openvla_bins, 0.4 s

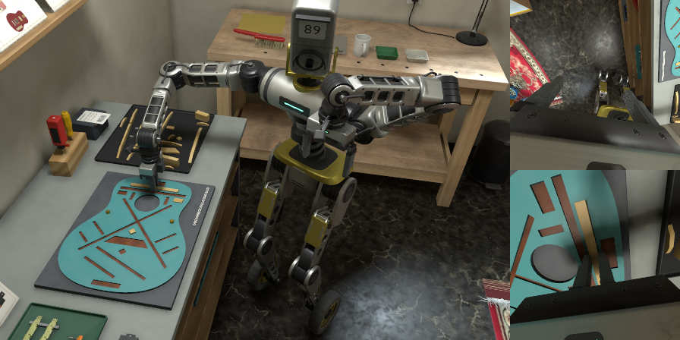R -360 56 1721, -3 77 64, 17 -62 76, 14. L 180 -20 1222, -3 77 64, -76 -43 48, 110. Base. Camera 1181, 3 -77 -64

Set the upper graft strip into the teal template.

128 129 128 128 128 128 67 128 128 128 128 128 128 255 128 128 128
